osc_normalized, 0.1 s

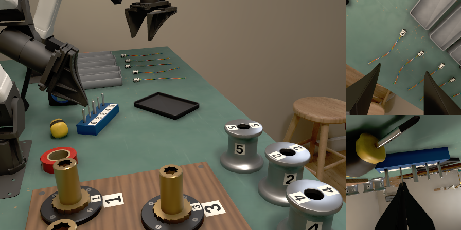R 204 -170 59, 82 -21 -53, 25 97 0, 3. L 389 133 134, 2 0 -100, -50 87 -1, 75. Camera 227 -897 329, 22 89 -40, 97 -25 -3

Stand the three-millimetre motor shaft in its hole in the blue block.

[-0.003, 0.004, 0.002, -0.008, -0.002, -0.004, 0.95, 0.000, 0.000, 0.000, 0.000, 0.000, 0.000, -1.00]
